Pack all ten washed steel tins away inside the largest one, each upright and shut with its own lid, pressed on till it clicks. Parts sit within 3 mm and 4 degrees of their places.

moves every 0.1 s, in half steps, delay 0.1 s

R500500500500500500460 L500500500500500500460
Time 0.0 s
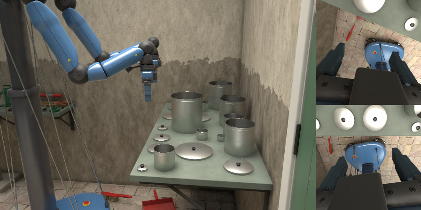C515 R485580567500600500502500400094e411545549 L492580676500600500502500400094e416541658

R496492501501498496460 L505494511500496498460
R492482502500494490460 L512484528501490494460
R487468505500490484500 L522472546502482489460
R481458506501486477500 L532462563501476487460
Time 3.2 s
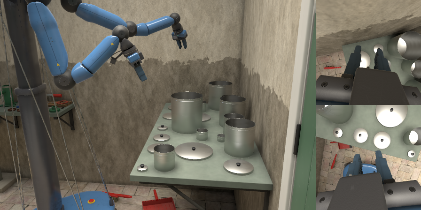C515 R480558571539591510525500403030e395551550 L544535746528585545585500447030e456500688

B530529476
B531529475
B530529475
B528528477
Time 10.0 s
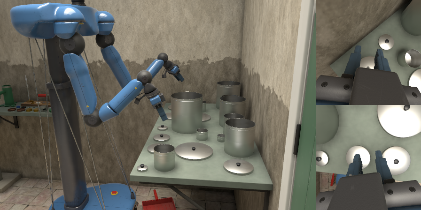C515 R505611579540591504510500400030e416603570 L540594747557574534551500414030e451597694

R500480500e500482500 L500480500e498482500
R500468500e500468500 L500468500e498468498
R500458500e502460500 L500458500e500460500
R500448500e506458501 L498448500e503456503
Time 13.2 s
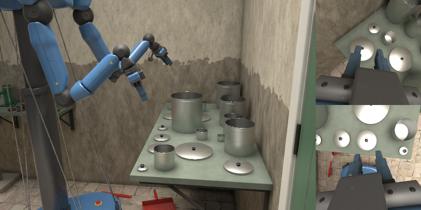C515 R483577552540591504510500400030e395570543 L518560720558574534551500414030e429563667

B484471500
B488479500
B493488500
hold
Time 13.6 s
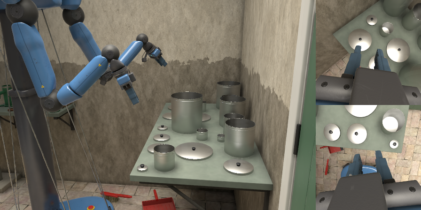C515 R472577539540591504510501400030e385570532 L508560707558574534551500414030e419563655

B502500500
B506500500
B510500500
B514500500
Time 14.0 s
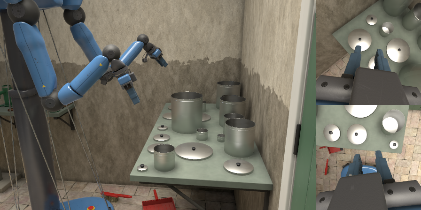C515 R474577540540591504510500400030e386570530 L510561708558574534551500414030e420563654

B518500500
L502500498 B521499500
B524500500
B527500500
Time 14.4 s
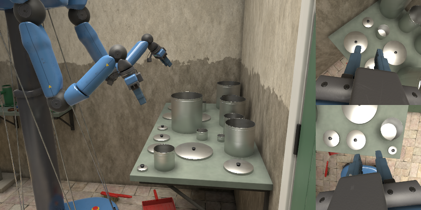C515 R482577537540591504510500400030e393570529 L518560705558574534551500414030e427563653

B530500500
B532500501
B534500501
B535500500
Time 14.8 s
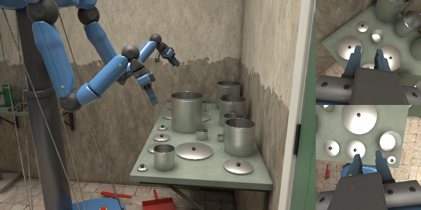C515 R496577536540591504510500400030e406570527 L531561704558574534551500414030e440563651

B536500500
B538500500
B539500501
B539500501
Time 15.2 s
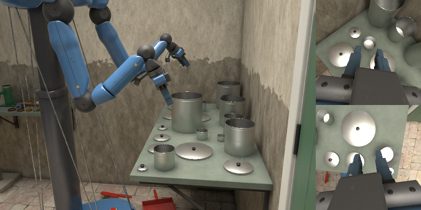C515 R512577533540591504510500400030e422570524 L547560701558574534551500414030e455563648

B538500500
B537500500
B536500500
B535500501
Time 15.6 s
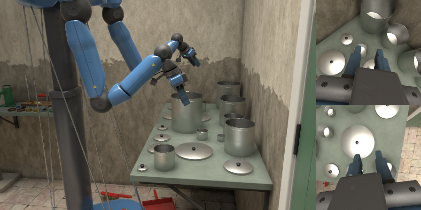C515 R527577530540592504510500400030e439570522 L562561698558574534551500414030e472563645

B534500501
B532500500
B529500500
B526500500
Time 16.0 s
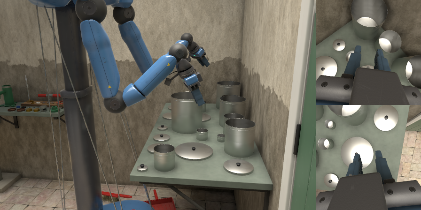C515 R543577528540592504510500401030e453570519 L578561696558574534551500414030e487563643

B523500500
B520500500
B516500500
B513500500
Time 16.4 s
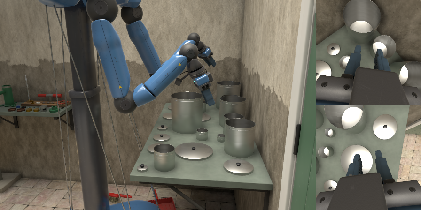C515 R552577526540592504510500401030e464570517 L587561695558574534551500414030e497563641

B509500501
B506500500
hold
hold
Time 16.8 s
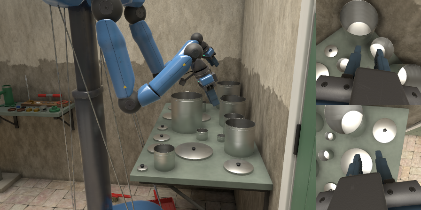C515 R557577526540592504510500401030e468570517 L592561694558574534551500414030e501563640

hold
hold
hold
hold
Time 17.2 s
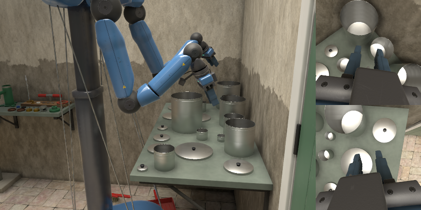C515 R556577526540591504510500401030e468570517 L591560694558574534551500414030e502563640

L503508516498492502500
L507516531498484502500
L511522549497476505500
L513528561495470505500
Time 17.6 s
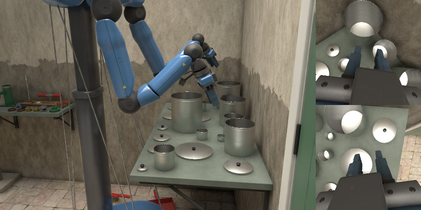C515 R556577526540591504510500401030e468570517 L592563698554575538558500418030e503563641

L516534566495466505500
L518534566495466505500
L518532564493466506500
L518532562493466506500
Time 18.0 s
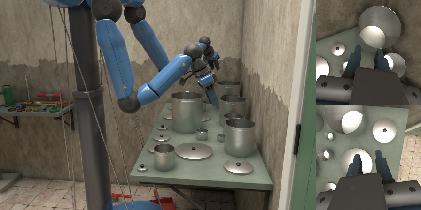C515 R556577526540591504510500401030e468570517 L596571713540579546576499435030e510558646

L520534561495464503500
L523534560495464503500
L525540558493468504500
L524548552492470502500
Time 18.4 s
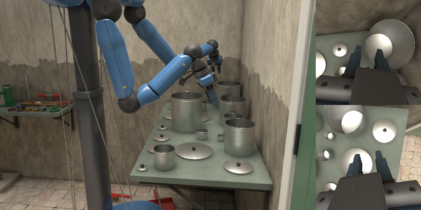C515 R556577526540591504510500401030e468570517 L601578726524583550591499458030e520549654

L516548533496480501500
L505540515498490500500
L501522504
hold
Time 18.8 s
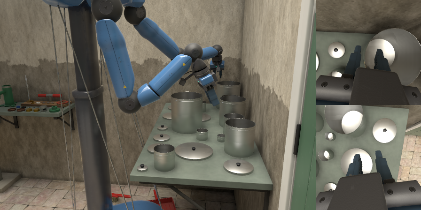C515 R557577526540591504510500401030e468570517 L604588733516585550595499470030e528540659

hold
hold
L498520500
L498538500
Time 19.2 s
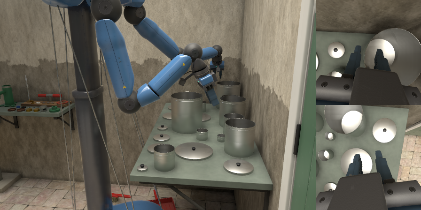C515 R556577526540591504510500401030e468570517 L604589733517585550595499470030e528539659

L498544500
L498542500
L498536500
L500528500
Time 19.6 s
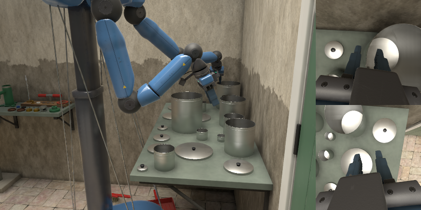C515 R556577526540591504510500401030e468570517 L604599733516585550595499470030e528539660

L500514500
L500504498
hold
L500498500500500500470
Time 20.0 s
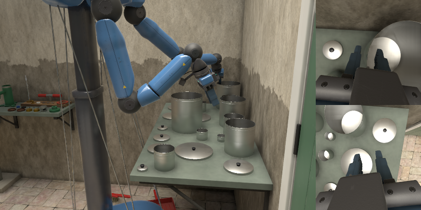C515 R556577526540591504510500401030e468570517 L604602733516585550595499470030e528539660

L500498500
hold
hold
hold
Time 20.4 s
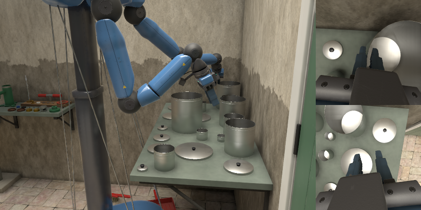C515 R556577526540591504510500401030e468570517 L604601733516585550595499470006e528539660

hold
hold
hold
R499500476500506500500 L500486500
R496500446500514500500 L500472500
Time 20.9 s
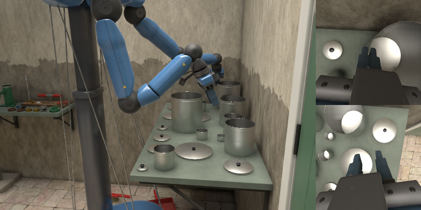C515 R556577525540591504510500400030e468570517 L604601733516585550595500470004e528538660

R492500418500524500500 L500448500
R492500397500530500500 L495430497
R490500390500530500500 L487412497502502498500
R491500393500528500500 L479402496502504498500
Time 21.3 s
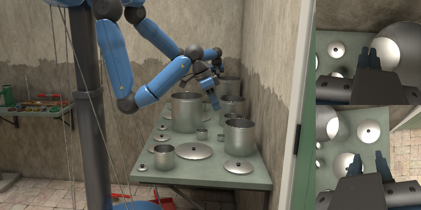C515 R556577509540592498494501400030e467570514 L604592733516585550595500470004e527540659

R494500415498524500500 L469402497502506498500
R495500442498518500500 L454410496502508498500
R497498470 L439426493502512498500
L426442490500516498500
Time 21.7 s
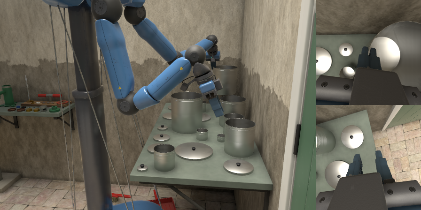C515 R554577490539592491476501403030e468570511 L595570731519585549593500463004e523544659

L411464487500518498500
L399480485502520498500
L396498484502522500500
L402508483502520500500
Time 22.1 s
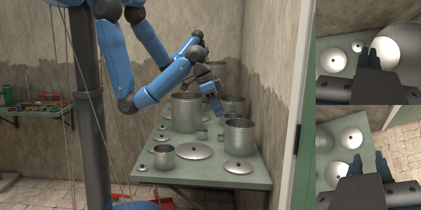C515 R554577490539592490475500403030e468570511 L575563728527585545586499449004e511554657

L415514484500518498500
L430514487500516498500
L449510491500510498500
L466506493500506498500
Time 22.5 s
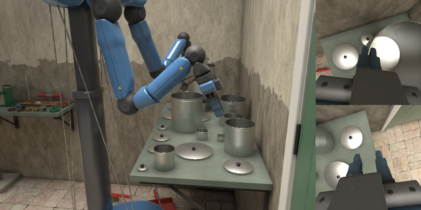C515 R554577490539592490475500403030e468570511 L559566726533585542579500439004e497562652

L483502496
hold
hold
hold
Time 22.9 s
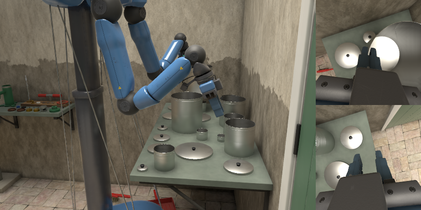C515 R554577490539592490475500403030e468570511 L555567725534585541578500437005e493563650

hold
L498496498 B500500501
B499499503
B499499504
B499499505
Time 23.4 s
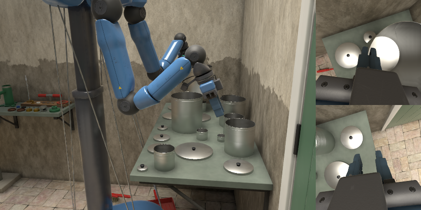C515 R554577490539592490476500403030e468570511 L554567725534585541578500437005e493563650

B499499505
B498498506
B498498508
B498498509
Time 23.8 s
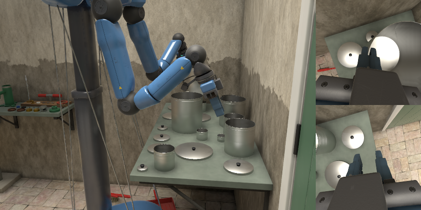C515 R555577491539592491477500403030e468570511 L551567727533585542579500438005e491563651

B498498509
B498498510
B498498512
B497497513
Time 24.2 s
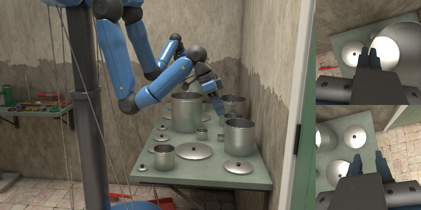C515 R556577494539592492480500402030e469570511 L545567729532585543581500441005e488563651

B497497513
B497497514
B497497515
B496496516
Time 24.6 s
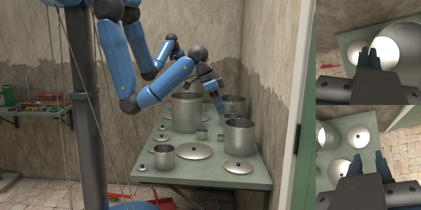C515 R558577497540592494484500401030e470570511 L538567732530585544583500444005e483563652

B496496516
B496496517
B496496518
B496496519
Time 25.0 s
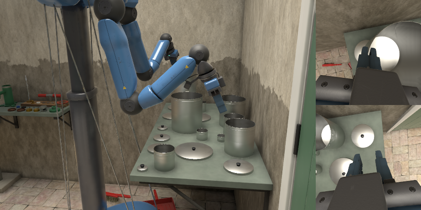C515 R559577502540592496489500401030e471570511 L528567735528585545585500448005e477563653

B496496519
B496496520
B495495521
B495495521
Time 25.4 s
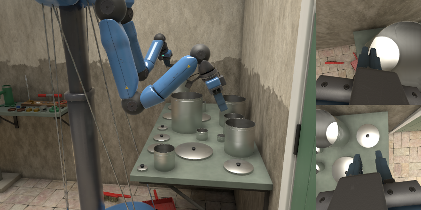C515 R561577508540592498495500400030e473570512 L515567739525585547589500454005e470563653

B495495521
B496495522
B495495523
B495495523
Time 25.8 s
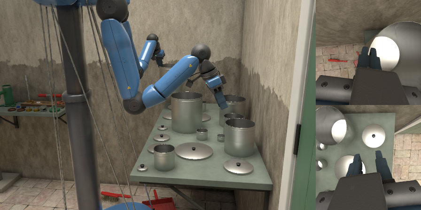C515 R563577514540592501502500400030e474570512 L501567741522585549591500460005e462563653

B495495523
B495495524
B494495524
B494494524
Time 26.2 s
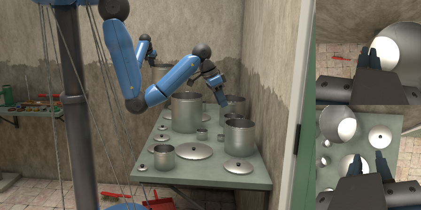C515 R564577521540592504509500400030e476570513 L486567743518585550594500466005e454563652

B495494524
B495494525
B495494525
B495494525
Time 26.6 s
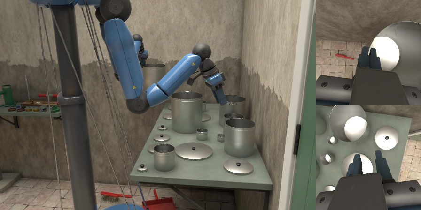C515 R565577528540592507517500401030e477570513 L470567744514585551596500474005e445563651

B495495524
B494495525
B494495525
B494494525
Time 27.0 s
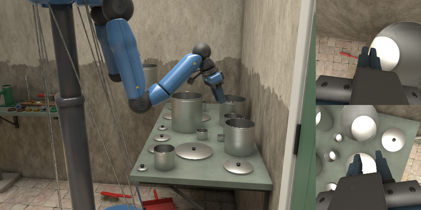C515 R565577536539592510524500403030e479570514 L455567744510585552598500481005e436563649

B495494524
B495494524
B495495524
B495495524
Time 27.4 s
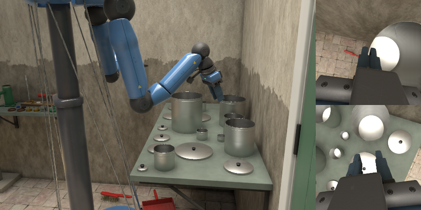C515 R565577542538592512531500405030e481570515 L440567742507585553599500488005e427563646

B495495523
B495495523
B495495523
B495495522
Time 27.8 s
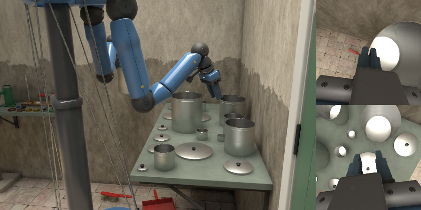C515 R564577550537592515538500408030e482570516 L424567739503585553600500496005e419563643

B495495521
B495495521
B495495521
B496495521
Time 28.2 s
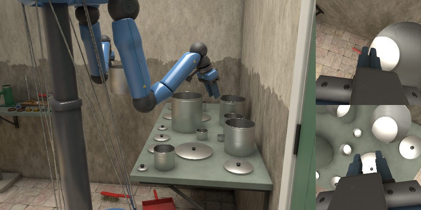C515 R563577556536592518544500410030e483570517 L412567736499585553600500502005e412563639

B496496520
B496496519
B496496518
B496496517
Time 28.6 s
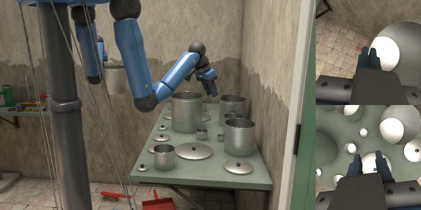C515 R561577563535592520550500413030e484570518 L398567732496585553600500509005e406563636

B496496516
B496496516
B497497516
B497497514
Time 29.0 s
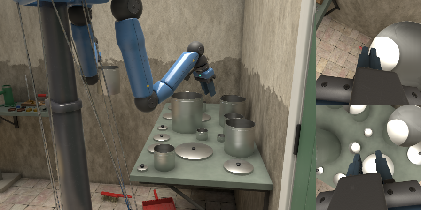C515 R559577567534592522554500416030e485570519 L388567728493585553599500514005e401563632

B497497513
B497497513
B498498512
B498498510
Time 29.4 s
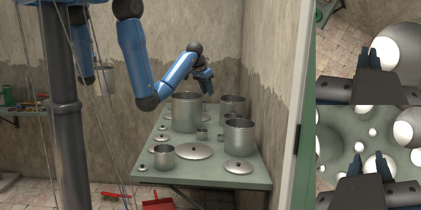C515 R558577571533592523558500418030e486570520 L379567725491585552598500518005e397563629

B498498510
B498498509
B498498508
B498498507
